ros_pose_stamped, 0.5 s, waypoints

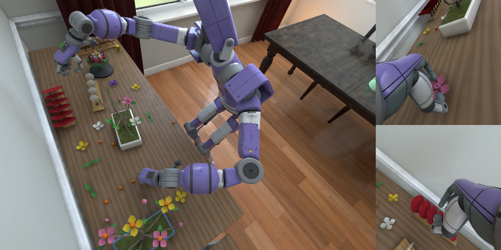R 712 -234 294, 5 1 -100, 96 26 5, 9, tips 17 30 106, 17 65 108, 6 43 74, -10 40 66. L 545 263 15, 2 -1 -100, -70 72 -2, 20, tips 17 -22 106, 17 -70 107, 7 -43 69, -10 -41 62. Base. Camera 594 555 923, -32 -46 -83, -90 43 11
right_pose: {position: {x: 0.7117, y: -0.2339, z: 0.2941}, orientation: {x: 0.609, y: 0.793, z: 0.020, w: 0.016}}
right_gripper: {position: 0.0093}
right_thumb: {thumb_x: 0.0174, thumb_y: 0.0295, thumb_z: 0.1064}
right_index: {index_x: 0.0175, index_y: 0.0645, index_z: 0.1080}
right_middle: {middle_x: 0.0058, middle_y: 0.0431, middle_z: 0.0737}
right_ring: {ring_x: -0.0101, ring_y: 0.0402, ring_z: 0.0657}
left_pose: {position: {x: 0.5447, y: 0.2629, z: 0.0153}, orientation: {x: -0.377, y: 0.926, z: -0.009, w: 0.005}}
left_gripper: {position: 0.0197}
left_thumb: {thumb_x: 0.0170, thumb_y: -0.0222, thumb_z: 0.1064}
left_index: {index_x: 0.0169, index_y: -0.0704, index_z: 0.1073}
left_middle: {middle_x: 0.0067, middle_y: -0.0434, middle_z: 0.0694}
left_ring: {ring_x: -0.0100, ring_y: -0.0411, ring_z: 0.0615}
base: {forward: 0.0000, left: 0.0000, turn_left: 0.000}

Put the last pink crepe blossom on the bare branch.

right_pose: {position: {x: 0.7115, y: -0.2341, z: 0.2940}, orientation: {x: 0.609, y: 0.793, z: 0.020, w: 0.016}}
right_gripper: {position: 0.0092}
right_thumb: {thumb_x: 0.0174, thumb_y: 0.0296, thumb_z: 0.1063}
right_index: {index_x: 0.0173, index_y: 0.0644, index_z: 0.1079}
right_middle: {middle_x: 0.0057, middle_y: 0.0432, middle_z: 0.0739}
right_ring: {ring_x: -0.0101, ring_y: 0.0401, ring_z: 0.0649}
left_pose: {position: {x: 0.5756, y: 0.1669, z: 0.1780}, orientation: {x: -0.492, y: 0.870, z: -0.006, w: 0.004}}
left_gripper: {position: 0.0187}
left_thumb: {thumb_x: 0.0167, thumb_y: -0.0228, thumb_z: 0.1059}
left_index: {index_x: 0.0167, index_y: -0.0697, index_z: 0.1068}
left_middle: {middle_x: 0.0066, middle_y: -0.0434, middle_z: 0.0701}
left_ring: {ring_x: -0.0100, ring_y: -0.0411, ring_z: 0.0619}
